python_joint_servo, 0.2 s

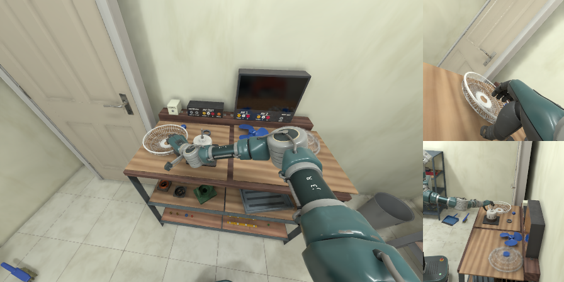R joints 82 20 -111 86 -5 -36 101, 673 109 77, 49 25 -84, 71 45 55, 68, tips 15 5 124, 21 88 126, 4 89 125, -12 89 122, -28 95 107. Torso joints 716. Base. Camera 138 -14 594, 73 -10 -67, -14 -99 0
arm.servo_j([1.433, 0.345, -1.929, 1.493, -0.081, -0.629, 1.756])
arm.gripper.move(0.068)
arm.move_thumb(0.015, 0.005, 0.124)
arm.move_index(0.021, 0.088, 0.126)
arm.move_middle(0.004, 0.089, 0.125)
arm.move_ring(-0.012, 0.089, 0.122)
arm.move_little(-0.028, 0.095, 0.107)
torso.move(0.716)
base.move(0.000, 0.000, 0.000)

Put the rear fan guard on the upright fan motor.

arm.servo_j([1.393, 0.318, -1.936, 1.438, -0.141, -0.616, 1.800])
arm.gripper.move(0.047)
arm.move_thumb(0.015, 0.018, 0.124)
arm.move_index(0.021, 0.077, 0.126)
arm.move_middle(0.004, 0.077, 0.125)
arm.move_ring(-0.012, 0.077, 0.122)
arm.move_little(-0.028, 0.080, 0.109)
torso.move(0.715)
